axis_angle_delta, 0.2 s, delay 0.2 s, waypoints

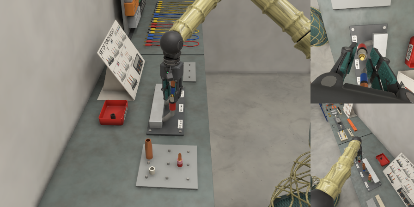R 727 -195 168, 0 0 -100, 88 -48 0, 33. Base. Camera 825 869 879, -2 -82 -58, -100 6 -5

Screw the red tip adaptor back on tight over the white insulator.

position: 0.0 0.2 3.1; rotation: 0.19 -0.15 0.97 0.1
base: 0.0 0.0 0.0
